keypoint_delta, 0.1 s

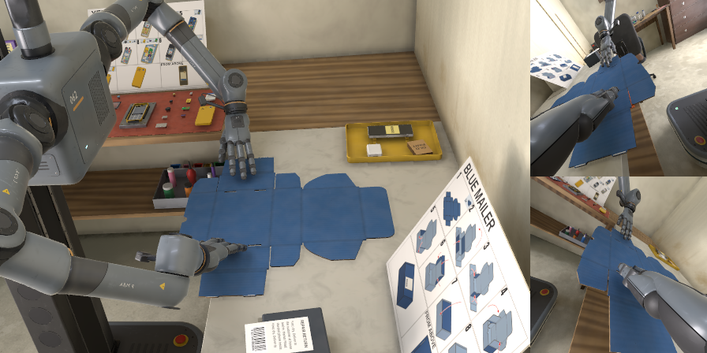R -205 887 950, -2 100 9, 40 -8 91, 22, tips 58 103 74, 33 142 96, 6 142 112, -22 143 98. L -172 881 1409, -9 99 -7, -19 6 98, 25, tips 57 -103 74, 33 -142 96, 6 -147 108, -21 -141 101. Base. Camera 1686, -5 55 83, 100 10 0

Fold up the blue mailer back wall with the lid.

R493507532506502515519494518t501500500i500500500m500508493r500500500 L508500499499500494499496485i500500500m500494494r500497497 B500500500
